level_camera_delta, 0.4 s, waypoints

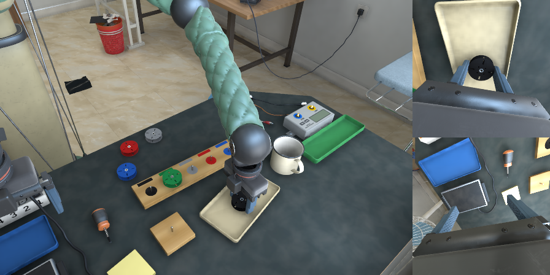R -319 485 294, 0 100 0, 85 0 53, 110. L 100 679 476, 0 100 0, 57 0 -82, 53. Camera 695, 1 69 73, 100 -1 0

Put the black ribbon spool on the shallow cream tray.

R500500500500500500500 L500501500500500500515
